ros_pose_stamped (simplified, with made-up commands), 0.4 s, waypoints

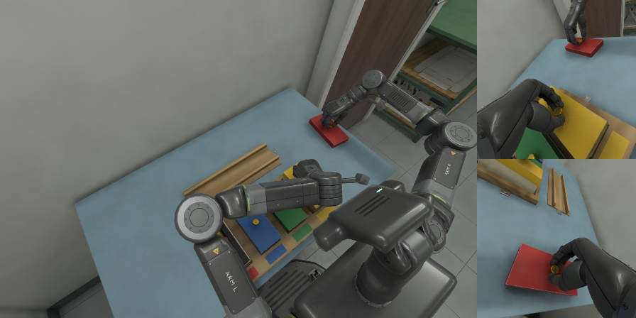R 512 -456 841, 0 1 -100, 39 92 1, 13, tips 15 33 125, 24 62 125, 6 60 126, -10 40 66, -21 39 60. L 365 -165 894, -2 -12 -99, -88 48 -4, 12, tips 14 -32 124, 24 -59 126, 6 -59 125, -10 -41 61, -21 -40 55. Base. Camera 206 227 1586, 45 -31 -84, -58 -81 -1
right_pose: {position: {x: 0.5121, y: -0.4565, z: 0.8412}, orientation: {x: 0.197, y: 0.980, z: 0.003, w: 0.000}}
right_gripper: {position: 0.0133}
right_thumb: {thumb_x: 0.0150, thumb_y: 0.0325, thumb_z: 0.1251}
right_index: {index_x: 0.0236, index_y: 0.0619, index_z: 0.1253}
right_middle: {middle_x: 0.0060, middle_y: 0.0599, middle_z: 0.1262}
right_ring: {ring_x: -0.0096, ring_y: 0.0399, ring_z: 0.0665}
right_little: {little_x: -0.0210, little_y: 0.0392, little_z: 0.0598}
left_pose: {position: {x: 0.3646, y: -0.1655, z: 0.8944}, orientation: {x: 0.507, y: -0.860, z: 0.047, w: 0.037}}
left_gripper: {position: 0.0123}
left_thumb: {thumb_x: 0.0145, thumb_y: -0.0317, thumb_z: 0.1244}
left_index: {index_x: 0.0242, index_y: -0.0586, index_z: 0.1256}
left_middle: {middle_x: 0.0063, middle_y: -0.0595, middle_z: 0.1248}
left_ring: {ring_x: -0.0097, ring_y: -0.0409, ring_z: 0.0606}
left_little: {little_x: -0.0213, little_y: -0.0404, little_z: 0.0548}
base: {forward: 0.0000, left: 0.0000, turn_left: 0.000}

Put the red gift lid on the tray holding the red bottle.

right_pose: {position: {x: 0.5121, y: -0.4567, z: 0.8404}, orientation: {x: 0.197, y: 0.980, z: 0.003, w: 0.000}}
right_gripper: {position: 0.0000}
right_thumb: {thumb_x: 0.0150, thumb_y: 0.0391, thumb_z: 0.1230}
right_index: {index_x: 0.0236, index_y: 0.0609, index_z: 0.1253}
right_middle: {middle_x: 0.0060, middle_y: 0.0566, middle_z: 0.1240}
right_ring: {ring_x: -0.0096, ring_y: 0.0399, ring_z: 0.0635}
right_little: {little_x: -0.0210, little_y: 0.0392, little_z: 0.0568}
left_pose: {position: {x: 0.3651, y: -0.1686, z: 0.8852}, orientation: {x: 0.508, y: -0.861, z: 0.006, w: 0.014}}
left_gripper: {position: 0.0000}
left_thumb: {thumb_x: 0.0144, thumb_y: -0.0366, thumb_z: 0.1234}
left_index: {index_x: 0.0233, index_y: -0.0562, index_z: 0.1246}
left_middle: {middle_x: 0.0062, middle_y: -0.0576, middle_z: 0.1240}
left_ring: {ring_x: -0.0098, ring_y: -0.0410, ring_z: 0.0605}
left_little: {little_x: -0.0210, little_y: -0.0404, little_z: 0.0547}
